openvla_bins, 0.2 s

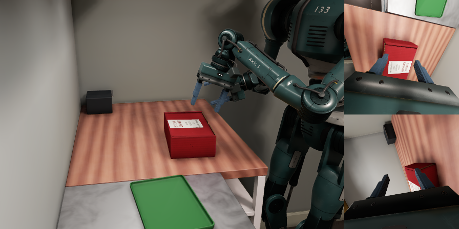R 146 -82 1291, -93 29 21, 35 89 29, 70. L 104 -31 1059, -33 90 30, -94 -28 -20, 70. Base. Camera 508, 0 -94 -34

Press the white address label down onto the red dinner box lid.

done
